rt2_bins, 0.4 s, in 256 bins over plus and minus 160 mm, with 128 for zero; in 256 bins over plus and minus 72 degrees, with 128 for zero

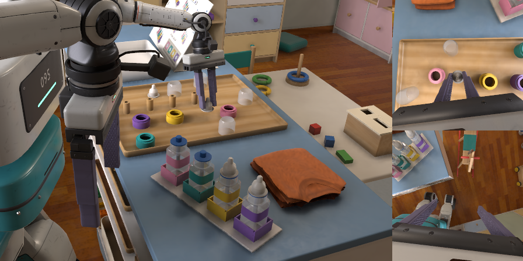R 301 -219 323, 0 0 -100, 0 -100 0, 128. L 447 568 61, 16 -24 -96, -83 -55 0, 30. Base. Camera 451 -757 760, -2 85 -52, 100 6 5

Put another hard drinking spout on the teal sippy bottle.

0 128 128 128 128 128 128 0 165 67 154 128 128 129 215 128 128 128
